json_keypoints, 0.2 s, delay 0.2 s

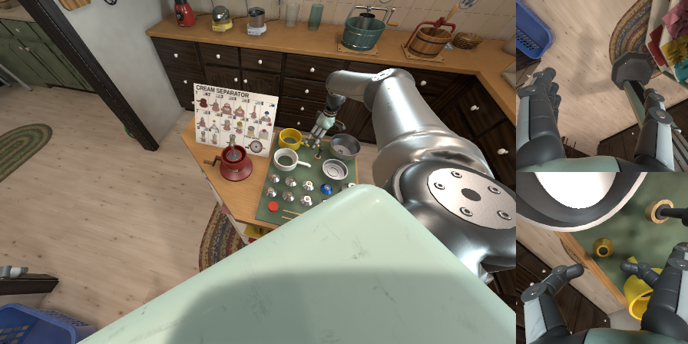R 532 -637 68, 0 0 -100, -30 95 0, 50, tips 0 -35 130, 23 101 131, 0 33 132, -23 102 129. L 348 437 365, 0 0 -100, 0 -100 0, 126, tips 0 76 145, 23 -74 147, 0 -74 147, -23 -74 147. Base. Head -29 57. Camera 115 -34 740, 47 -26 -84, -48 -88 0
{"right": {"points": [531.9, -637.6, 188.0, 542.0, -670.9, 67.9, 521.2, -604.1, 68.0], "thumb": [0.0, -34.7, 130.3], "index": [23.0, 100.7, 130.9], "middle": [0.0, 33.0, 131.9], "ring": [-23.0, 102.5, 129.4]}, "left": {"points": [348.5, 437.2, 484.9, 348.2, 364.1, 365.0, 348.2, 510.2, 364.9], "thumb": [0.0, 75.7, 144.9], "index": [23.0, -74.1, 146.5], "middle": [0.0, -74.1, 146.5], "ring": [-23.0, -74.1, 146.5]}, "base": [0.0, 0.0, 0.000], "head": [-0.500, 1.001]}

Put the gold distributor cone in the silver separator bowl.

{"right": {"points": [528.6, -634.4, 153.0, 541.1, -667.7, 33.0, 516.5, -601.6, 32.9], "thumb": [0.0, -34.7, 131.0], "index": [23.0, 102.8, 128.9], "middle": [0.0, 33.3, 131.7], "ring": [-23.0, 102.0, 129.5]}, "left": {"points": [348.5, 437.1, 484.9, 348.3, 363.9, 365.0, 348.3, 510.0, 364.9]}}
